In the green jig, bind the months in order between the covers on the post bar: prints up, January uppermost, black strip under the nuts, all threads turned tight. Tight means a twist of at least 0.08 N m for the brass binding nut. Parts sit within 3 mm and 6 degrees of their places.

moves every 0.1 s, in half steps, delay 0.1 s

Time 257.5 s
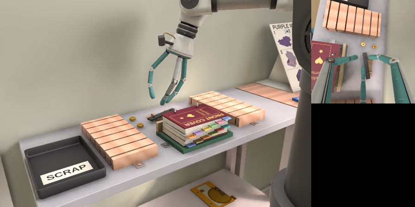C521 R504571449466594494482500598040t500474700i523513700m477513699e606491404

R488514516513460475500
R488514516513458475500
R488514516514458476500
R488514516512458477500
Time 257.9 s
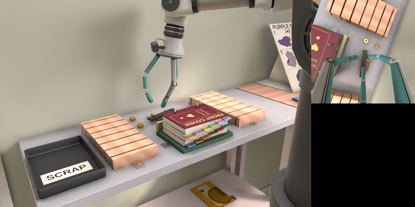C521 R503574453481598494459498591040t500474700i523513700m477513699e595489408

R489514516512458477500
R489514516512460477500
R492512512510466483500
R493508510507472486500
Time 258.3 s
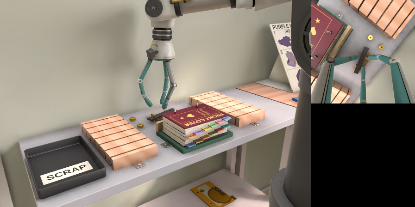C521 R502577456495600497438499578040t500474700i523513700m477513699e584487411

R498504505505482491500
R498500501
hold
hold
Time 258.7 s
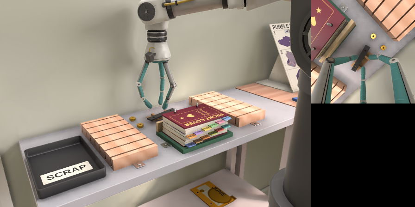C521 R502578458500600500430500572040t500474700i523513700m477513699e579485411

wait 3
R502498495
hold
hold
R500496496
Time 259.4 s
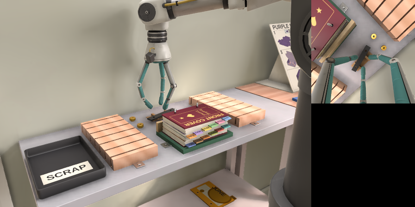C521 R502578457500600500430500572040t500474700i523513700m477513699e579486411

hold
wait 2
R499510498
R499524498
R499534498
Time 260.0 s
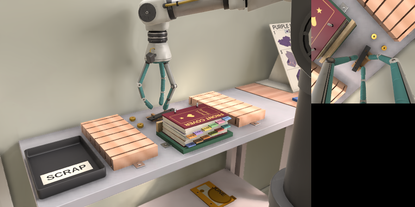C521 R502579457500600500430500572040t500474700i523513700m477513699e579486411

R499536498t500503500i497498500m502498500
R497532497t500505500i496497500m504497500e485504496
R498526496t500505500i496497500e488502497
R499514498t500505500i495497500m504498500
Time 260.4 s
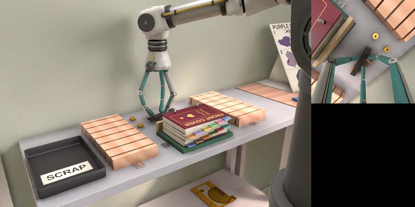C521 R502585457500600499430501572032t500478700i520511700m480511699e577488409

Rt500504500i496498500m504498500
Rt500504499i496498499m504498499
Rt500507497i492495497m507495497
hold
Rt500508498i491493497m507494498
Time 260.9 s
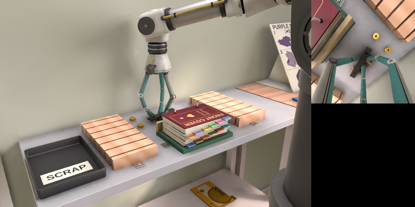C521 R502587457500600500430500572025t500481699i516510699m485510699e576488409

R501494497m505494498
R501486497m504494499
R503472497i493493497
R506454493
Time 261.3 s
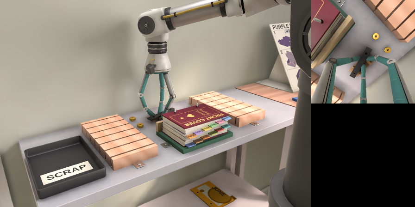C521 R502586457500600500430500572023t500481699i514509699m486510699e576488409

R512436482500502500500i496494498m504494498
R517422468500506500500
R529418456500514500500t500506498i499496499m500496499
R535422447500522500500i497497499m503497499
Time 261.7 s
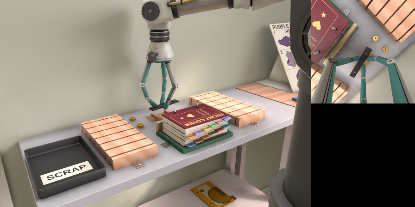C521 R504576454500600500432500573023t500481699i514509699m486509699e582486411

R542436437499528498500t500506499
R544450432499528498500i495496498m505496498
R547468429499524498500t500507498i495495498m506495498e568500491
R549482428500516500500t500506499i497496499m503496499
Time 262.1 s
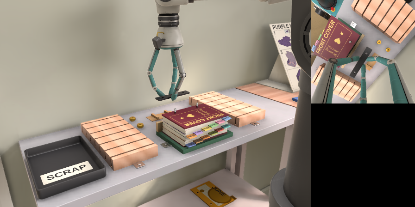C521 R511566444500600500443500582023t500481700i513510698m486510698e594485411

R544494432t500506498
R537500442
R523500459i497495499
R514500476
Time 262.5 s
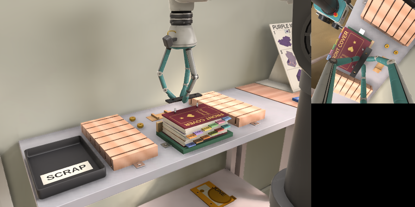C521 R518565434500600501448499585022t500481699i513510699m486510699e605486409

R504500489497500499500
hold
R499498498
hold
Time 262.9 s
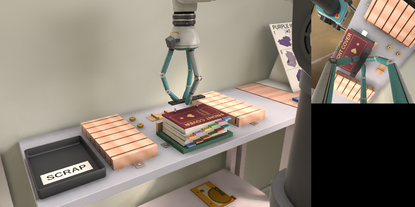C521 R519565432500600500448500585022t500481699i513510699m486510699e607486408

hold
R498502496
R497506497499500498500
R497510497498502496500
R497512499
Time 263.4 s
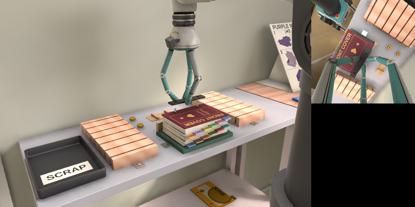C521 R519565432500600499448501585022t500481699i513510699m486510699e607486408

R497512499
R499514498499500498500
R499514498
R499516498
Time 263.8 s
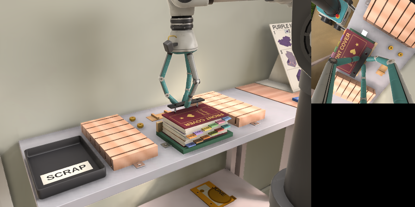C521 R519568432502600498449502586022t500481699i513510699m486510699e605487408

R498514496
R498512496
hold
hold
